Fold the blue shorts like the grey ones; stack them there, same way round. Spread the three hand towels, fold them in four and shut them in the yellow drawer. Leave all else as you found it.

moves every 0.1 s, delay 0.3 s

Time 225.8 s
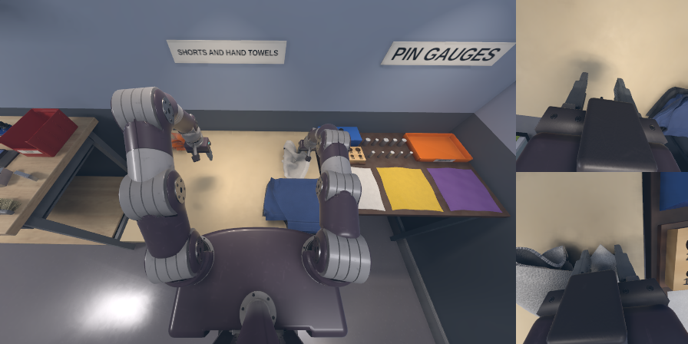C558 R572702415500594534600500500045e562602344 L440663375500600509600500500051e446554323 E500558

R500500498
hold
R500500499500500500490
R500501499500500500490
hold
R500500499501500500503
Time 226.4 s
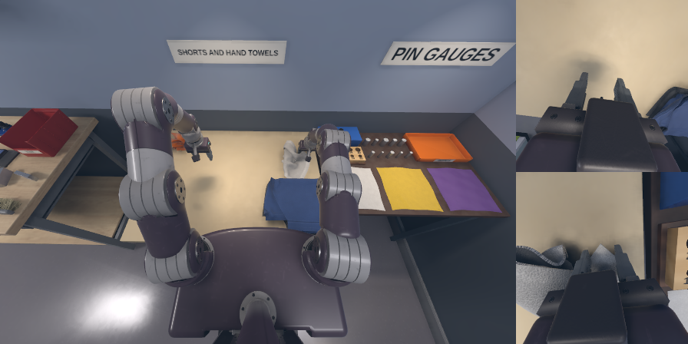C558 R572702415500594534600500500045e563602344 L440663375500600509600500500051e446554323 E500558

R500500499500500500495
hold
hold
hold
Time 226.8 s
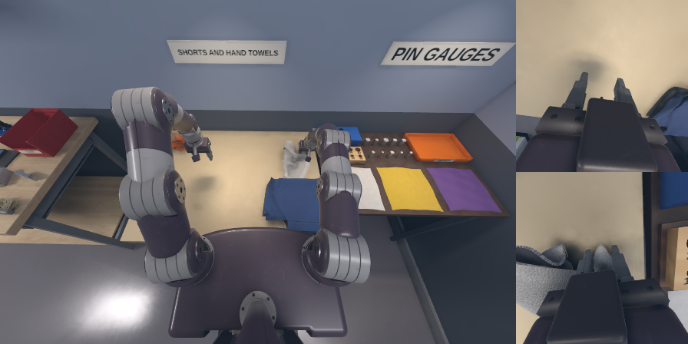C558 R572702415500594535600500500034e563602344 L440663375500600509600500500051e446554324 E500558

R500501499501500500493
hold
R500500498
hold
